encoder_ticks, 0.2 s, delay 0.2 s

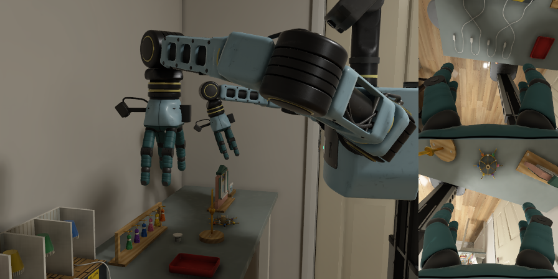R joints 105 75 -98 92 96 -115 95, 397 -447 1061, -32 -7 -95, 22 -97 0, 112, tips 19 -66 131, 19 66 131, -19 66 131, -19 -66 131. L joints 123 56 -107 103 -70 97 -45, 453 253 1131, 0 0 -100, 0 -100 0, 112, tips 19 66 131, 19 -66 131, -19 -66 131, -19 66 131. Torso joints 728. Base. Camera 267 1004 1290, 14 -98 -13, -99 -14 1
3243,2899,928,3096,3137,745,3125,112,19,-66,131,19,66,131,-19,66,131,-19,-66,131,3450,2689,836,3221,1253,3153,1541,112,19,66,131,19,-66,131,-19,-66,131,-19,66,131,728,0,0,2048

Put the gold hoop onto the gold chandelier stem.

3226,2902,922,3100,3131,766,3124,88,19,-50,131,19,51,131,-19,51,131,-19,-51,131,3450,2689,836,3221,1253,3153,1541,112,19,66,131,19,-66,131,-19,-66,131,-19,66,131,728,0,0,2048
